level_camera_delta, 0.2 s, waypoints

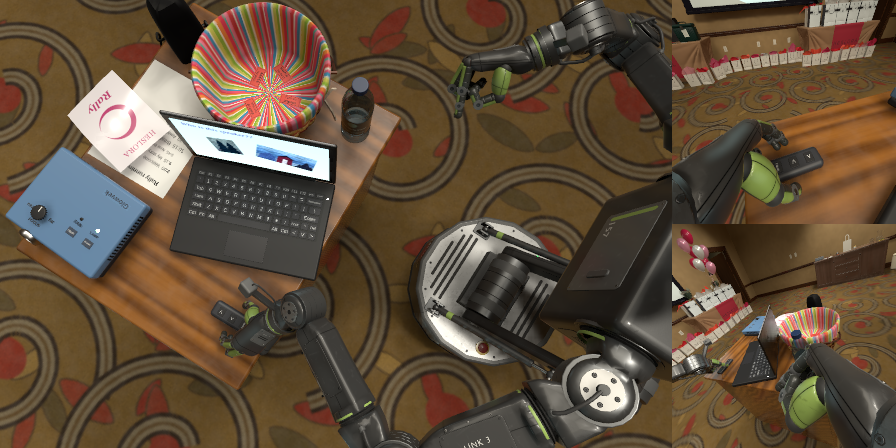R 220 715 321, -40 58 -71, -87 0 49, 0, tips 21 45 80, 17 48 124, 6 43 74, -10 40 67, -22 38 60. L -211 936 -54, -45 85 26, 51 1 86, 59, tips 15 -12 125, 23 -85 125, 6 -86 125, -10 -40 65, -21 -39 59. Camera 970, 0 99 16, 100 0 0

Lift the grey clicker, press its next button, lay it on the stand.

R501500500t500500500i500501500m500500500r500500500l500500501 L496510501501500500496t500498500i500503500m501504500r500500500l500500501
